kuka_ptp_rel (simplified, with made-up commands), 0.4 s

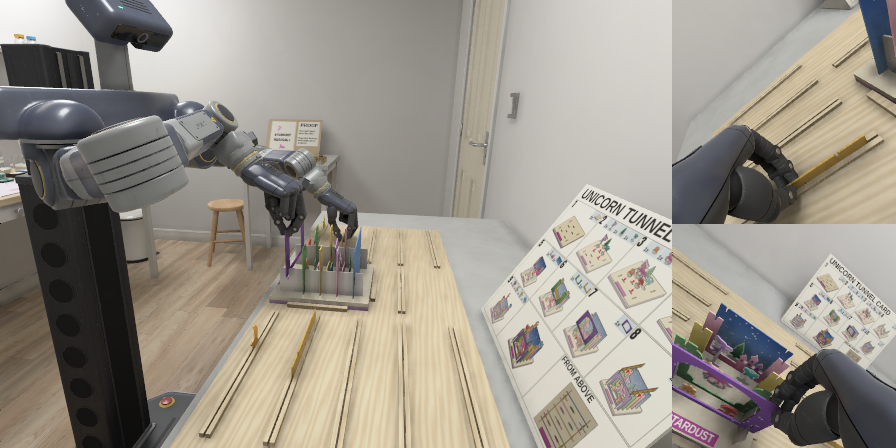R joints 33 101 -74 125 66 -98 91, 411 -77 957, 9 1 -100, 100 -4 8, 0, tips 15 40 124, 24 52 125, 6 52 125, -10 42 56, -22 42 51. L joints 70 78 -92 116 48 -66 50, 486 249 834, 6 0 -100, -100 1 -6, 0, tips 14 -40 124, 23 -52 125, 7 -52 125, -10 -43 56, -22 -42 51. Torso joints 454. Base. Camera 605 -808 1197, -13 95 -29, 99 14 1

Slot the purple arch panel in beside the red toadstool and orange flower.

R: PTP_REL {A1 -0.28, A2 -1.42, A3 -2.55, A4 0.68, A5 -2.49, A6 0.84, A7 1.07}
L: GRIP(0.5)
L: SET_thumb({thumb_x 1.9, thumb_y -0.5, thumb_z -0.1})
